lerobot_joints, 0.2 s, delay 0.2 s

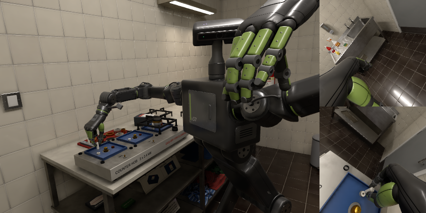R joints 68 83 -67 114 84 -55 7, 446 -342 988, 0 0 -100, 91 42 0, 0, tips 15 37 124, 16 59 125, 7 45 63, -10 43 56, -22 42 51. L joints 27 115 16 100 115 -90 16, 325 428 1301, 0 0 -100, -100 0 0, 96, tips 15 12 123, 21 -106 124, 4 -106 125, -13 -107 122, -28 -104 102. Torso joints 429. Base. Camera 598 635 1350, -44 -87 -21, -88 46 -6
{"right_j1.pos": 68.2, "right_j2.pos": 83.0, "right_j3.pos": -67.2, "right_j4.pos": 114.4, "right_j5.pos": 83.7, "right_j6.pos": -55.4, "right_j7.pos": 7.0, "right_grip.pos": 0, "right_thumb_x.pos": 15.1, "right_thumb_y.pos": 37.2, "right_thumb_z.pos": 124.3, "right_index_x.pos": 15.7, "right_index_y.pos": 59.0, "right_index_z.pos": 125.4, "right_middle_x.pos": 6.8, "right_middle_y.pos": 45.3, "right_middle_z.pos": 62.7, "right_ring_x.pos": -10.4, "right_ring_y.pos": 42.5, "right_ring_z.pos": 55.9, "right_little_x.pos": -21.8, "right_little_y.pos": 41.6, "right_little_z.pos": 50.9, "left_j1.pos": 26.6, "left_j2.pos": 114.6, "left_j3.pos": 15.8, "left_j4.pos": 100.3, "left_j5.pos": 114.6, "left_j6.pos": -89.7, "left_j7.pos": 15.9, "left_grip.pos": 100, "left_thumb_x.pos": 15.0, "left_thumb_y.pos": 12.0, "left_thumb_z.pos": 123.1, "left_index_x.pos": 21.1, "left_index_y.pos": -105.7, "left_index_z.pos": 124.2, "left_middle_x.pos": 4.0, "left_middle_y.pos": -106.2, "left_middle_z.pos": 125.3, "left_ring_x.pos": -12.5, "left_ring_y.pos": -106.9, "left_ring_z.pos": 121.5, "left_little_x.pos": -28.1, "left_little_y.pos": -104.4, "left_little_z.pos": 102.2, "t1.pos": 429.2, "forward.pos": 0.0, "left.pos": 0.0, "turn_left.pos": 0.0}

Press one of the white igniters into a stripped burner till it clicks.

{"right_j1.pos": 68.0, "right_j2.pos": 83.3, "right_j3.pos": -67.2, "right_j4.pos": 114.3, "right_j5.pos": 83.9, "right_j6.pos": -55.1, "right_j7.pos": 6.7, "right_grip.pos": 0, "right_thumb_x.pos": 16.0, "right_thumb_y.pos": 48.3, "right_thumb_z.pos": 120.0, "right_index_x.pos": 17.6, "right_index_y.pos": 47.5, "right_index_z.pos": 121.6, "right_middle_x.pos": 6.7, "right_middle_y.pos": 45.3, "right_middle_z.pos": 62.7, "right_ring_x.pos": -10.7, "right_ring_y.pos": 42.8, "right_ring_z.pos": 55.6, "right_little_x.pos": -21.4, "right_little_y.pos": 41.5, "right_little_z.pos": 50.8, "left_j1.pos": 26.6, "left_j2.pos": 114.6, "left_j3.pos": 15.8, "left_j4.pos": 100.3, "left_j5.pos": 114.6, "left_j6.pos": -89.7, "left_j7.pos": 15.9, "left_grip.pos": 100, "left_thumb_x.pos": 15.0, "left_thumb_y.pos": 12.0, "left_thumb_z.pos": 123.1, "left_index_x.pos": 21.1, "left_index_y.pos": -105.6, "left_index_z.pos": 124.2, "left_middle_x.pos": 4.0, "left_middle_y.pos": -106.2, "left_middle_z.pos": 125.3, "left_ring_x.pos": -12.6, "left_ring_y.pos": -106.9, "left_ring_z.pos": 121.5, "left_little_x.pos": -28.2, "left_little_y.pos": -104.4, "left_little_z.pos": 102.2, "t1.pos": 429.4, "forward.pos": 0.0, "left.pos": 0.2, "turn_left.pos": 0.0}
